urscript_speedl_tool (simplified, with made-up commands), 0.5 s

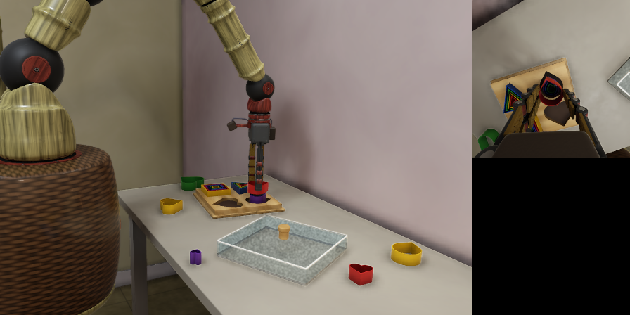R 70 363 1288, 0 100 0, 8 0 -100, 52. Base. Camera 446, 0 22 98, 100 -2 0

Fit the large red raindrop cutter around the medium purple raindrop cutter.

speedl(in_tool([0.003, -0.001, 0.039, 0.01, 0.01, 0.00]), a=5)
rq_move(156)
set_base([0.000, 0.000, 0.000])
